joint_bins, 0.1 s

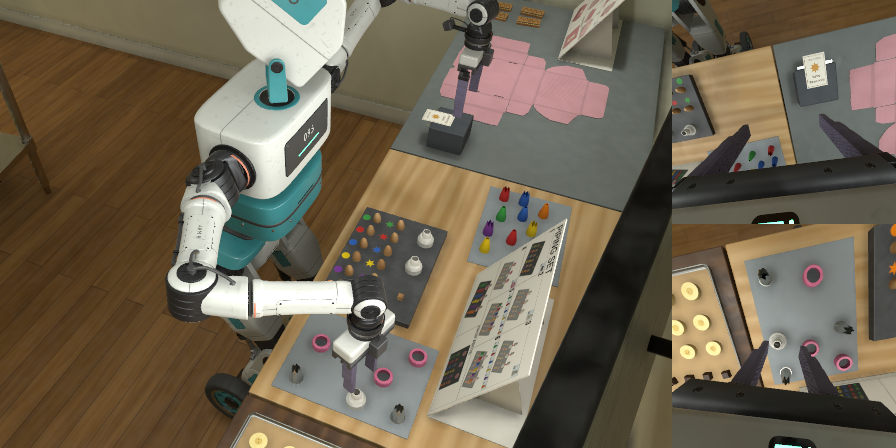R joints 109 64 -111 98 -82 85 -132, 459 -368 89, -1 0 -100, 28 96 0, 56. L joints -11 116 20 97 116 -94 15, 390 459 233, 0 0 -100, 0 100 0, 128. Torso joints 295. Base. Camera 698 -1017 1223, -30 64 -71, 90 44 2

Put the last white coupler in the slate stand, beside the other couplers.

125 129 127 126 127 126 126 112 128 128 128 128 128 128 128 255 128 128 128 128
